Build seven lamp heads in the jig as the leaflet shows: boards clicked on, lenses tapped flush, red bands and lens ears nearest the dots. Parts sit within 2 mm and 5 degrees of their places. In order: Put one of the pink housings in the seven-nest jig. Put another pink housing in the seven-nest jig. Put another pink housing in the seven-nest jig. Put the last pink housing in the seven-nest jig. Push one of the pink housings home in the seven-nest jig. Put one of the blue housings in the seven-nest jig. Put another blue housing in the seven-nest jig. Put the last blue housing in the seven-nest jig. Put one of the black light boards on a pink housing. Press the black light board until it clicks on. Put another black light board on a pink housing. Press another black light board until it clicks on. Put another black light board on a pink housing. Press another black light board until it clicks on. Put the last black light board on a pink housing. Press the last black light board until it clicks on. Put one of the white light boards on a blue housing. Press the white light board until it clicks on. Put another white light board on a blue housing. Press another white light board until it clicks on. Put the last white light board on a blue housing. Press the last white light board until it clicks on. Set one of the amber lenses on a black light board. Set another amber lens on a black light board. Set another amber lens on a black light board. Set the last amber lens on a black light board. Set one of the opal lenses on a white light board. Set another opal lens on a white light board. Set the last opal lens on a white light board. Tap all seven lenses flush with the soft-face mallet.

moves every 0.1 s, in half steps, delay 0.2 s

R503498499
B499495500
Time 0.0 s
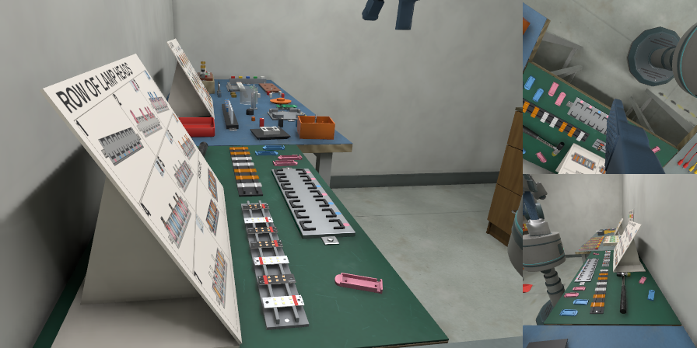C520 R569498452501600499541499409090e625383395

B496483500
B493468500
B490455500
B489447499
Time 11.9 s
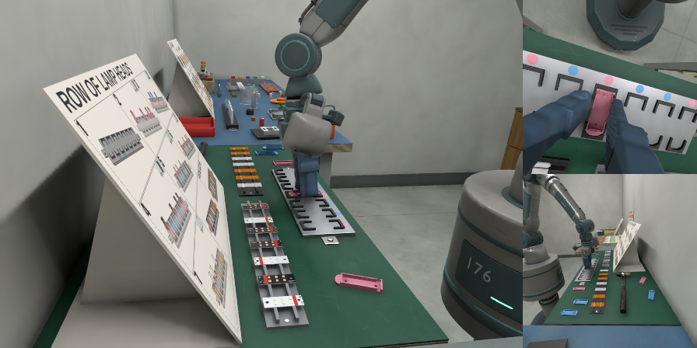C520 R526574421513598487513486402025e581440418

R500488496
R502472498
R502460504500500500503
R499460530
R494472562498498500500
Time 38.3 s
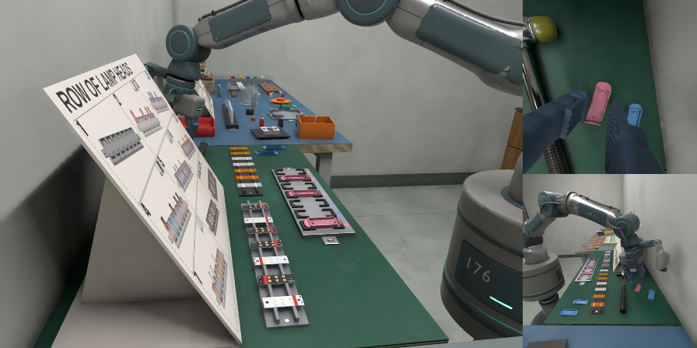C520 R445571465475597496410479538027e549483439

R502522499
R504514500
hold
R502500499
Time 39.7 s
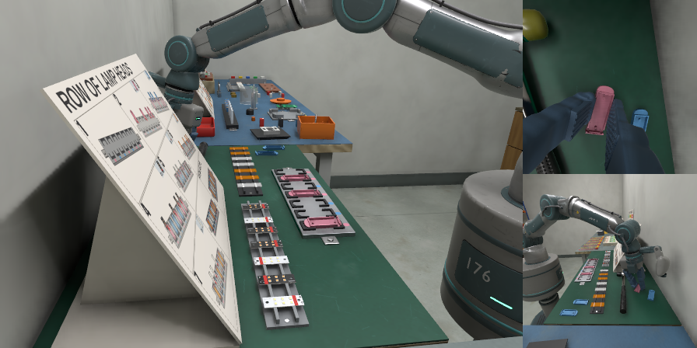C520 R445576465476597496411479540019e547485439

R590444490497528499500
R619474485496540498500
R639490482495554496500
R644496483493564495500
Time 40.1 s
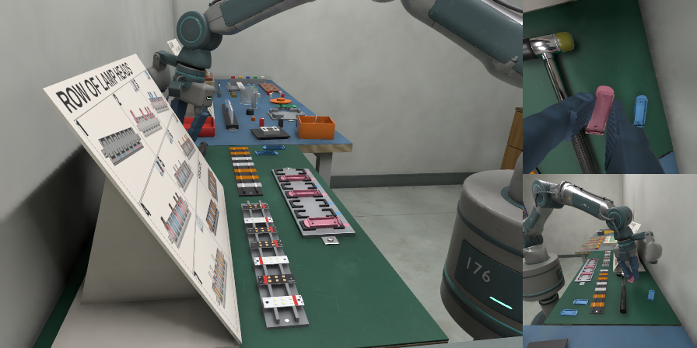C520 R458564464475597499418479553019e561462435

R646498484494570494500
R645498484494570495500
R644498481495564497500
R640498483495554497500
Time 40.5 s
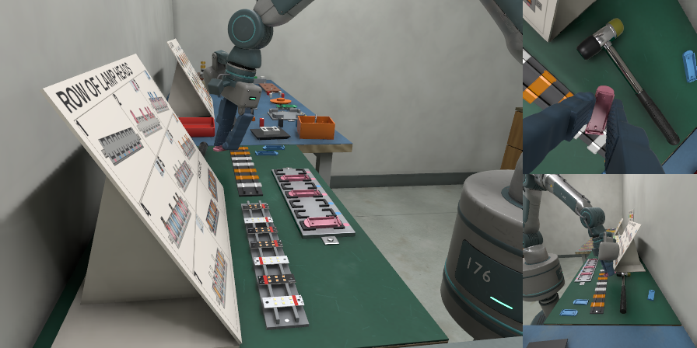C520 R483563461477597505444482581019e574448431

R619500485496542499500
R591506489497530497500
R554524495498516498500
R522538499
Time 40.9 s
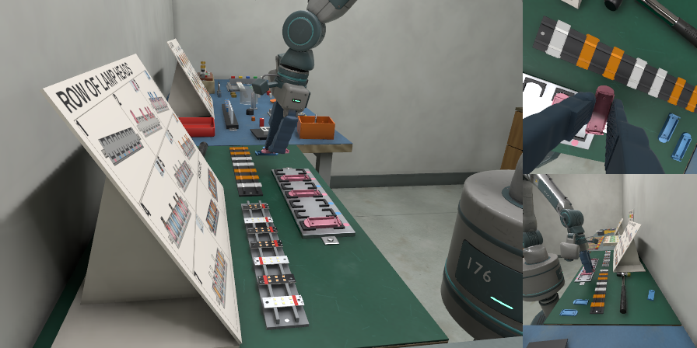C520 R511563457480597511480486597019e590436426

R506540499
R502530498500500498500
R504514498
hold
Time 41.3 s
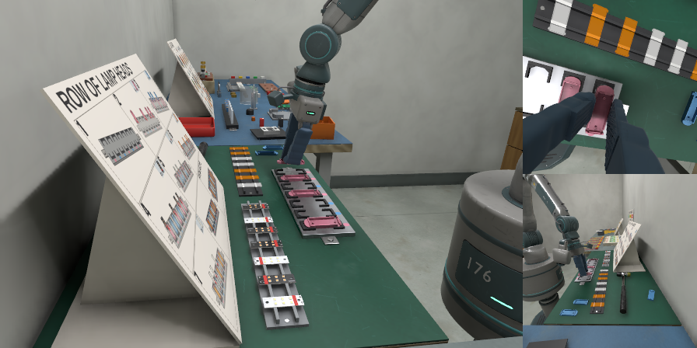C520 R518570457482598511487486598019e590436426

hold
hold
hold
hold
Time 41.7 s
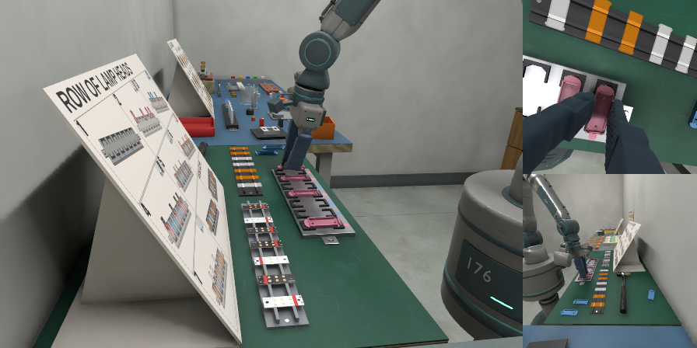C520 R518572456482598511487486598019e589437427

R500498500
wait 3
R502500500
R502504502
R502506502
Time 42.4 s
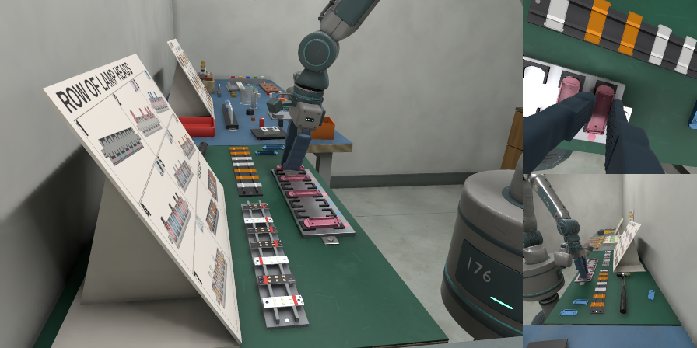C520 R517572457483598511487486598019e588438427

R502504500
R502502498
hold
R504502500
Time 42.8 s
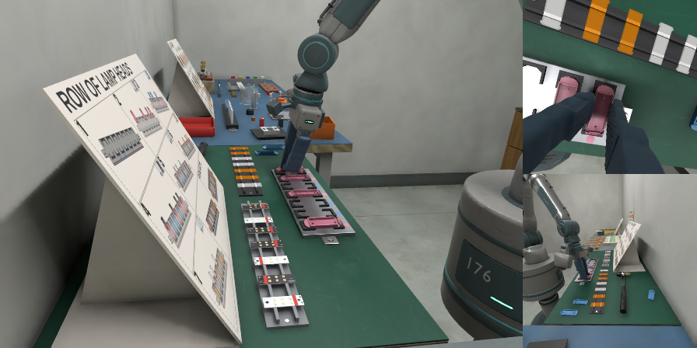C520 R517573457482598511487486598019e588438427

R506502503
hold
R504502500
R502502498
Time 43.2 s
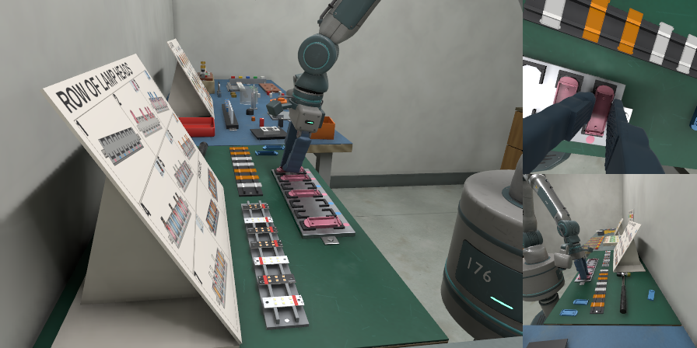C520 R518573457483598511487486598020e587438428

hold
hold
hold
R500500500500500500504
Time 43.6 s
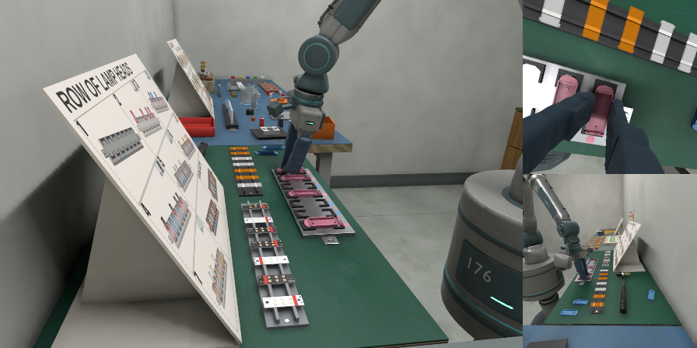C520 R518574457483598511487486598020e587438428

hold
hold
R502500500
R504496498
R504492500
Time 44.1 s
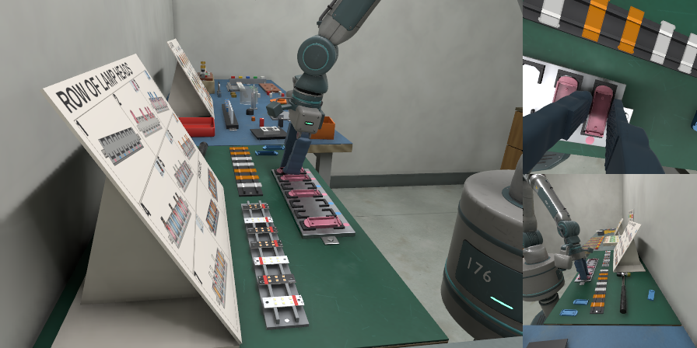C520 R517574457483598511487487598024e587439428

R502482500
R502472500
R502472498
hold
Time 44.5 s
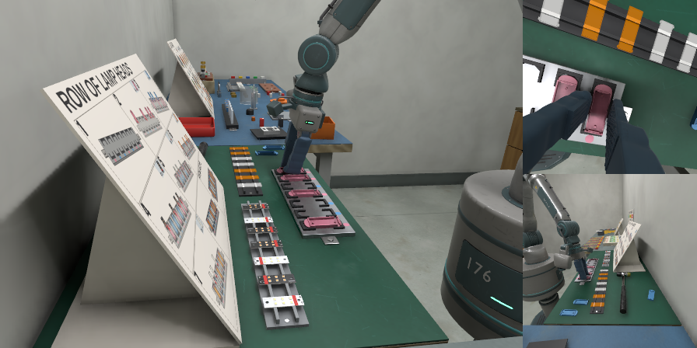C520 R518572457483598511487486598024e589437427

hold
hold
R502492500
R502488500500494500500
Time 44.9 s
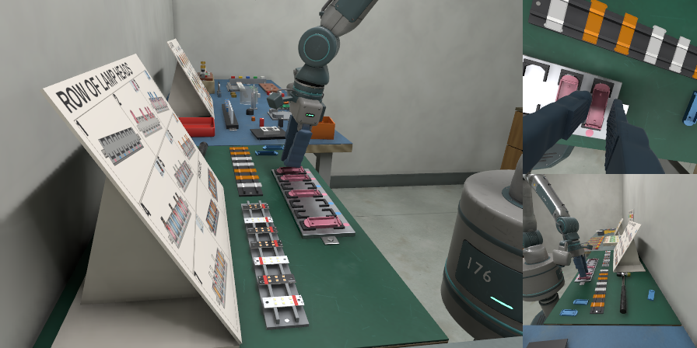C520 R518570457483598511487486598024e590437427

R502490498500472500500
R502496496500446500500
R505498497500424500500
R506498495502412501500
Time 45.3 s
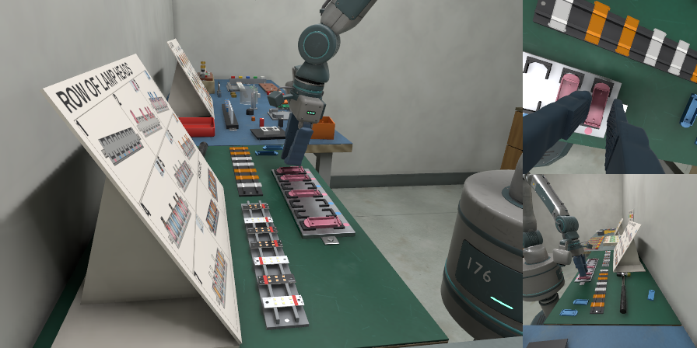C520 R518569457482598510479487597024e591436427

R505496494502404501500
R506496492502398501500
R506496491500394500500
R508498490500388500500
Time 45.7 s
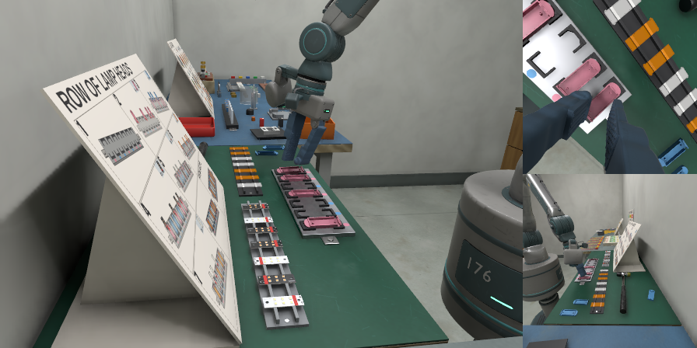C520 R518569456480598498428487568024e591437430

R508498488501384502500
R508498488500382502500
R508498488500384502500
R508498489500384502500
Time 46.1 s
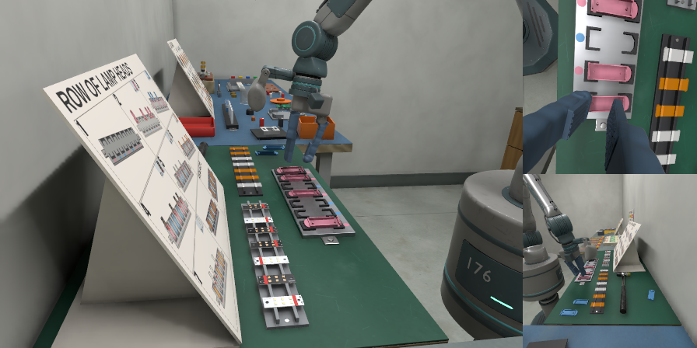C520 R519569454487598484401486497024e589439433

R507498490499384502500
R507498490499382502500
R506498492499386501500
R506496494500396500500
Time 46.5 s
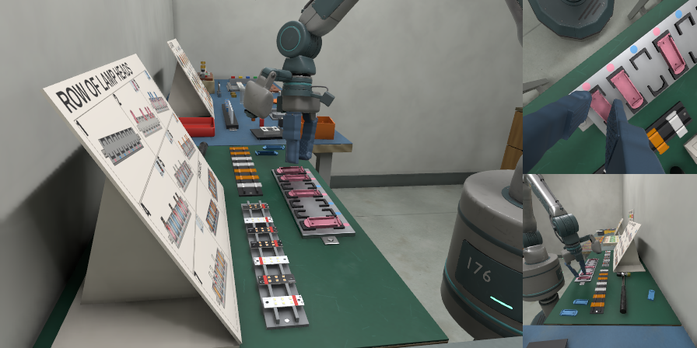C520 R520569452504598479445484418024e582443435

R503496497500416500500
R502498498500448500500
R502502498500476500500
R502508498
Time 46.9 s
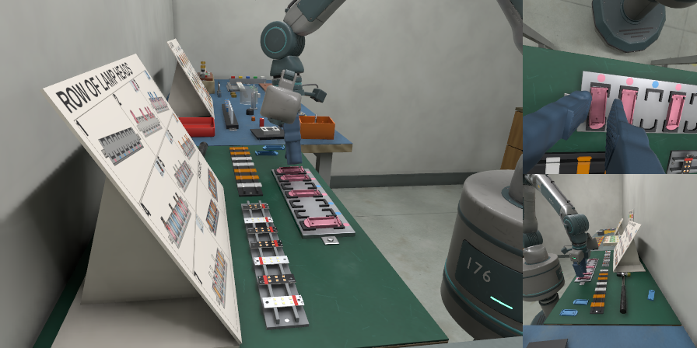C520 R521568451515598484504484401024e579445433

R502514500
R502516500
R504514500
R504512498
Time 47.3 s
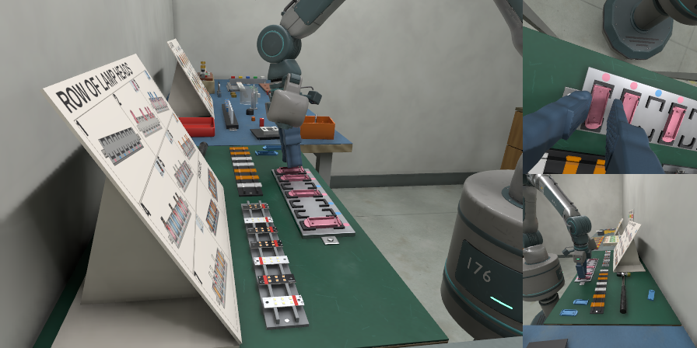C520 R521570451517598486515483402024e577446433

R502508498
R503504494
hold
R502496496
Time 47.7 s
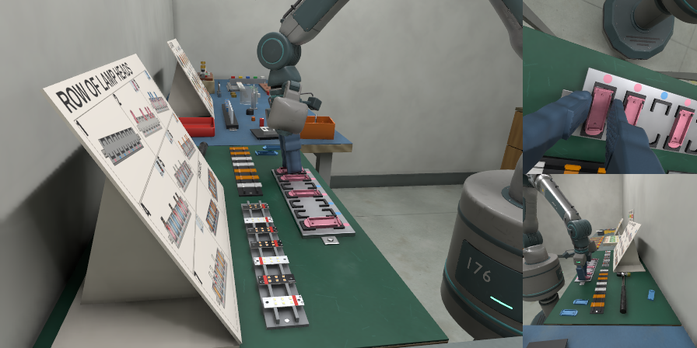C520 R521574451517597486514483402024e576447434

hold
R502498502
R502492504
R502480502
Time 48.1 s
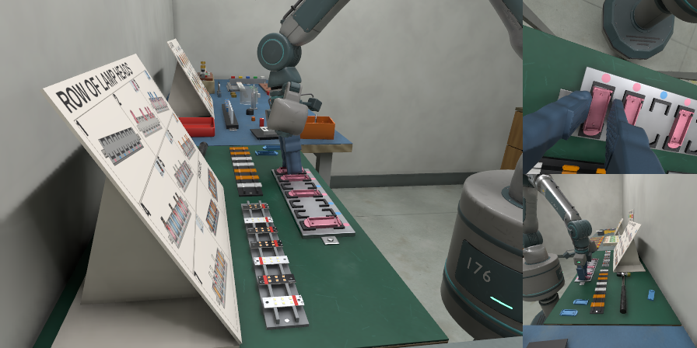C520 R521574451517598486514483402024e576447433

R502472500
hold
hold
hold
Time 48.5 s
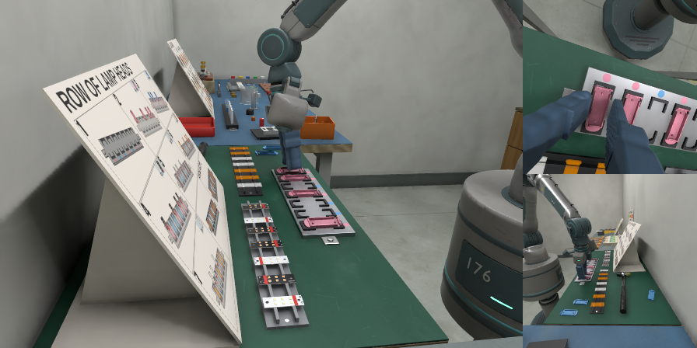C520 R521570451517598486514484402024e578446433

hold
R502504500500496500500
R502510500498494500500
R502516500
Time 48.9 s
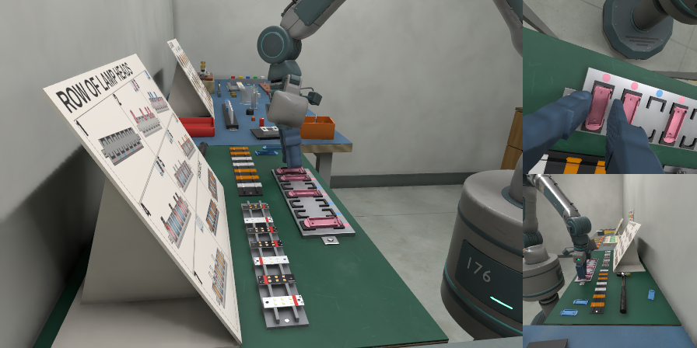C520 R521570451517598486514483402024e577446433

R502514500500498500500
R502508500
hold
hold
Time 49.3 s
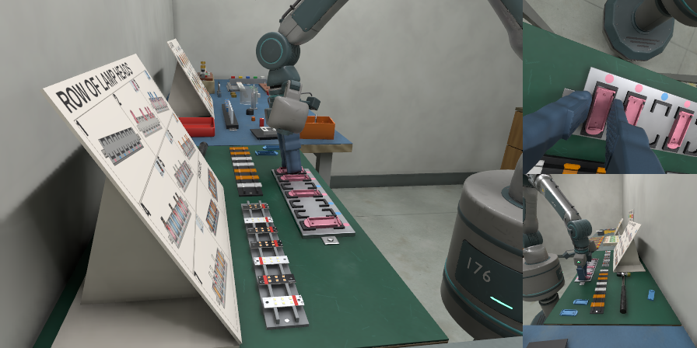C520 R521574452518597486517483403024e576447434

R502496500500500502493
hold
hold
R502498500
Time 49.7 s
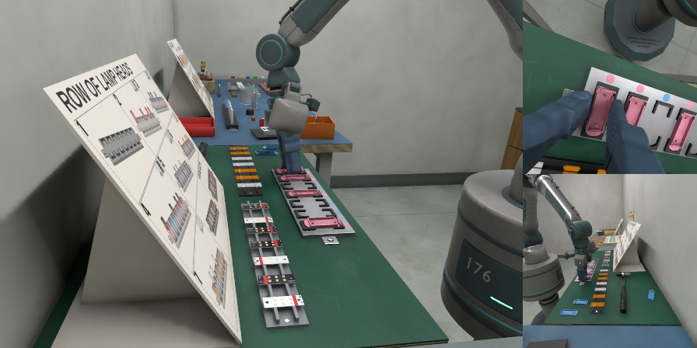C520 R521574452517597486517483403024e576448434

hold
R502494500
R502490498
R502486498
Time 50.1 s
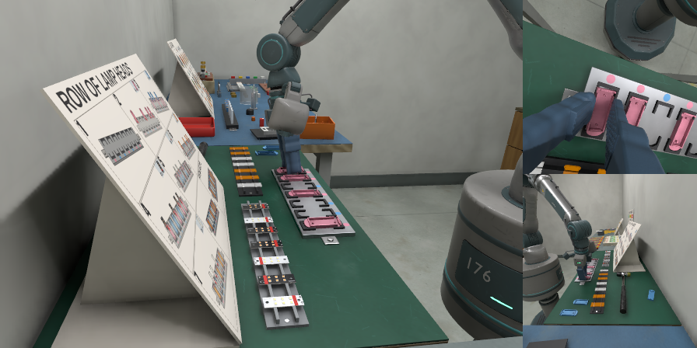C520 R521574452517597486517483403019e576448434

R502488498
R502492500
hold
hold
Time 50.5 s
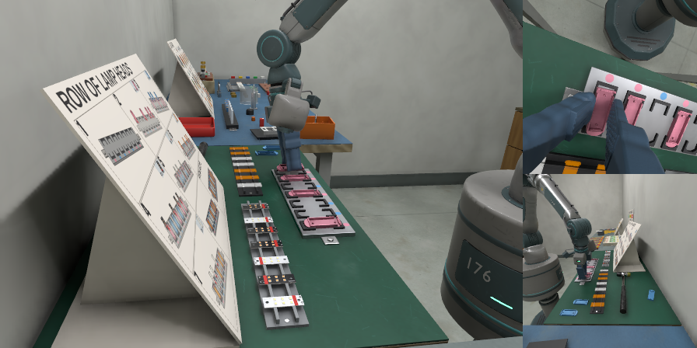C520 R521572452517598486517483403019e577447434

hold
R502496498
R502494498
R502494498492504503500
R500496498483508506500
R502498500485508504500
R502498500492504503500
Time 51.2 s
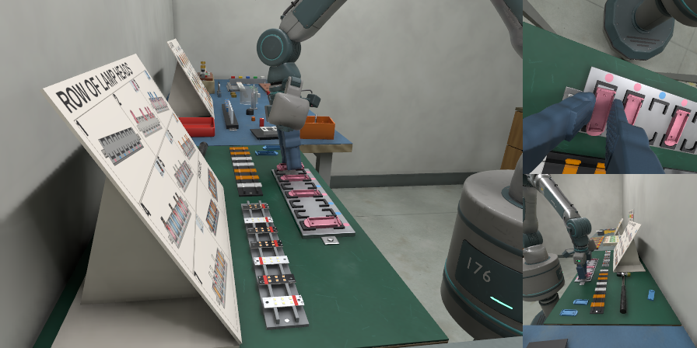C520 R520572451516597484517481403019e577447434

hold
hold
hold
R502500498
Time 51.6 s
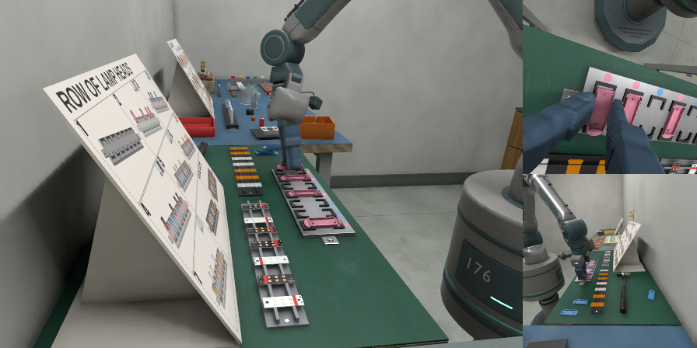C520 R520572452513596476513474404019e577447437

R500502498
R500504498
R502504498
hold
R504500498
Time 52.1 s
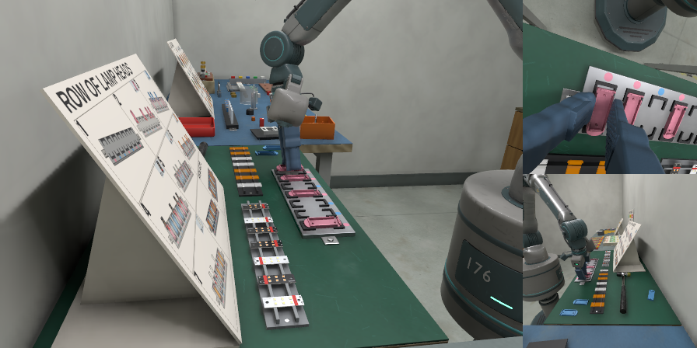C520 R520573451513596476514474404019e577448437

R504498498
R506498496500502500500
R506500496
R504500498
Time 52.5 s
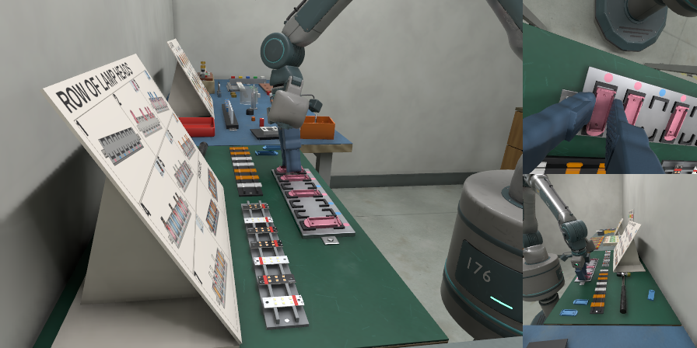C520 R520573451513596476514474404019e577448437

R502502500
hold
hold
hold
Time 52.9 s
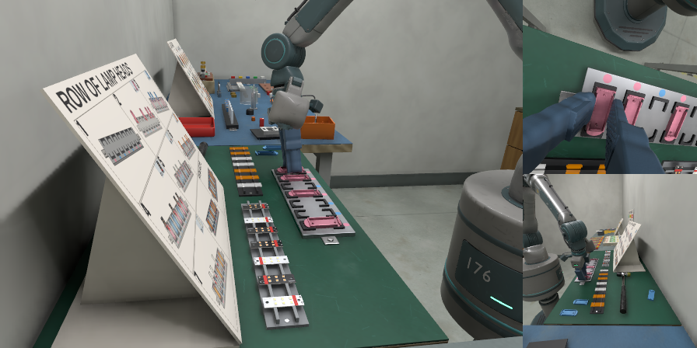C520 R521574451513596476513474404019e577448437

R502496498500500500505
hold
hold
R502498500
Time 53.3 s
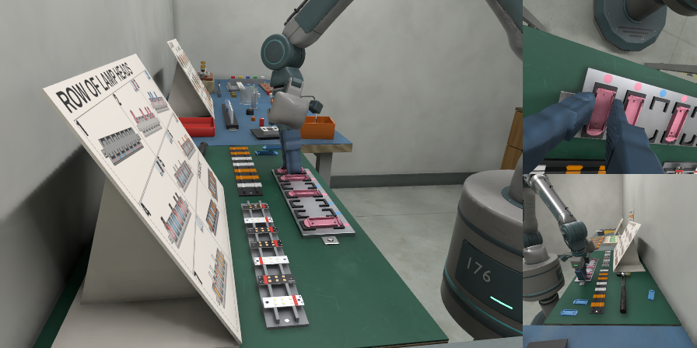C520 R521574451513596476513474404024e577448437

hold
R502494498
R502488496
R502478498
R502470498
R502476500
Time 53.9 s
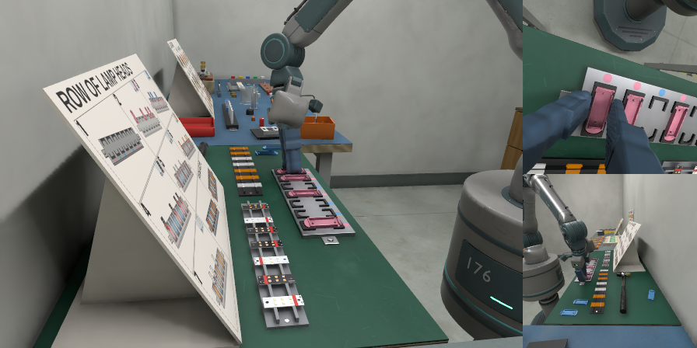C520 R521573451513596476513474404024e577448437

hold
hold
hold
R505494478502500500500
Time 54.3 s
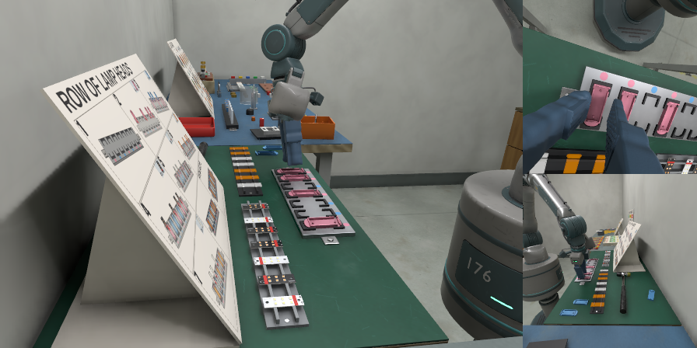C520 R521569451513596476513474404024e579446436

R509492452
R515492411504498500500
R519494379504498498500
R523496357506498498500
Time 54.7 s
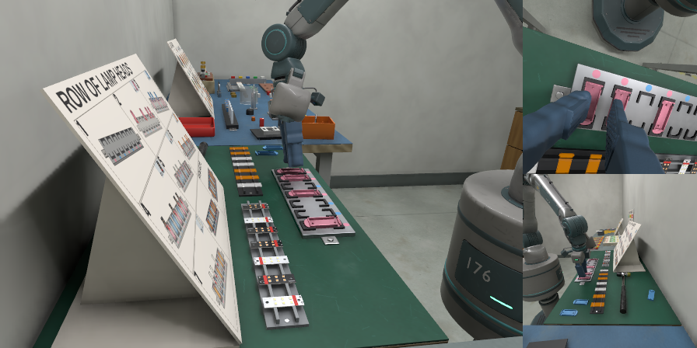C520 R521569447514596477513475404024e579445433

R523498351506498498500
R524496349506498498500
R523496353506498499500
R521498369504498498500
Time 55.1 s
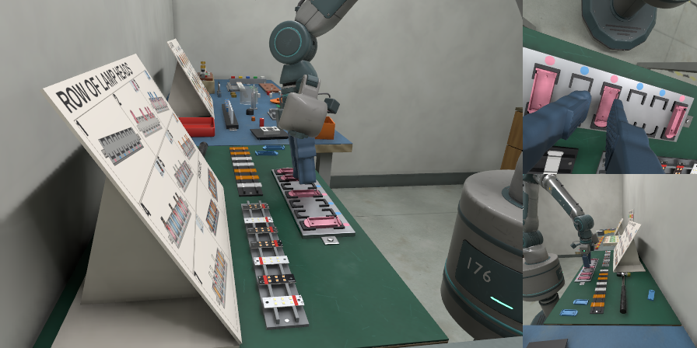C520 R526569416515597482514480403024e584438415

R517498393502498498500
R512498433
R506498468
R501506492
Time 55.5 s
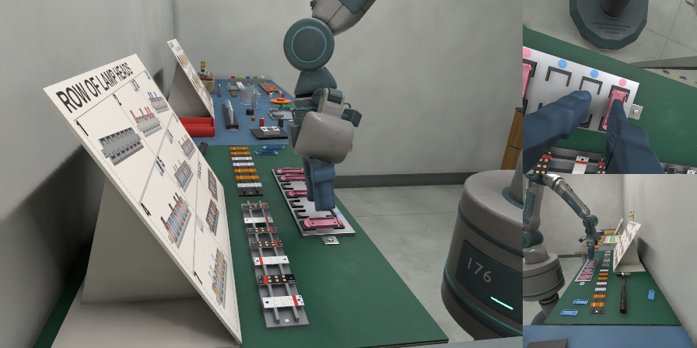C520 R529569391517598487516485402024e586437405

R500514498
R502516500
R502512500
R502512500
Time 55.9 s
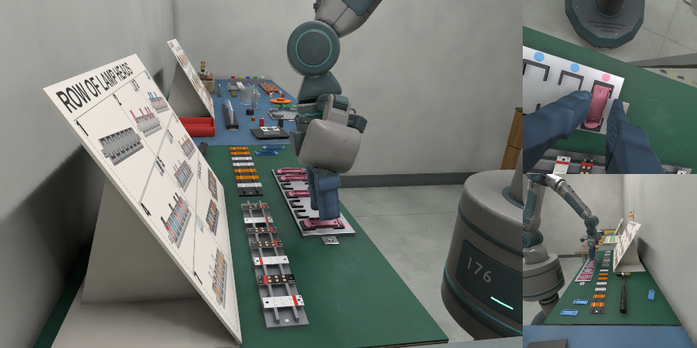C520 R530571389517598486515484403024e584438404

R502512500
R502506496
R503500494
hold
